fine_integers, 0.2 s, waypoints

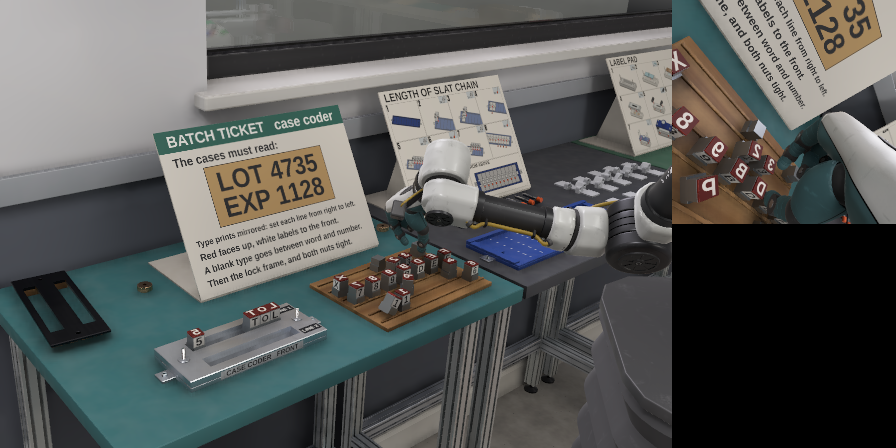R 393 -528 84, -23 -30 -93, 79 -61 0, 13, tips 15 27 124, 16 67 126, 6 43 74, -10 40 66, -21 40 59. Base. Camera 335 744 637, 14 -91 -38, -98 -17 5
39275,-52788,8375,26270,12863,-5099,1310,1518,2703,12429,1575,6697,12588,628,4329,7389,-1017,4008,6602,-2139,3950,5920,0,0,0

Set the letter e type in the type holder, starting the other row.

36938,-55375,7542,25922,12832,-5644,1355,1489,2718,12430,1559,6695,12587,621,4320,7388,-1022,4019,6602,-2109,3940,5922,1,-7,4
